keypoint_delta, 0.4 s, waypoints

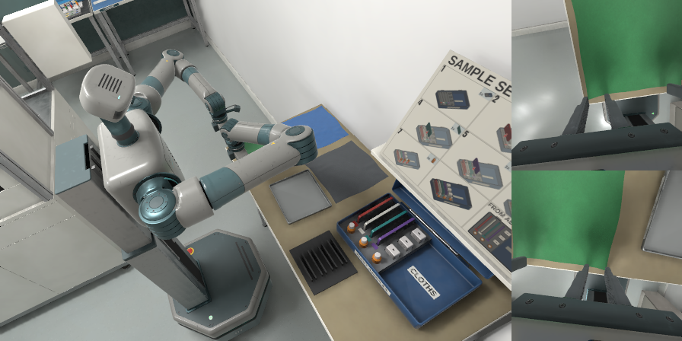R -235 1041 849, 0 100 0, 41 0 -91, 38. L -317 1041 1028, 0 100 0, 40 0 -91, 38. Base. Camera 1078, -14 77 63, 98 18 0

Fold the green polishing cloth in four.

R500524499 L502525499502500503501499502 B500500500
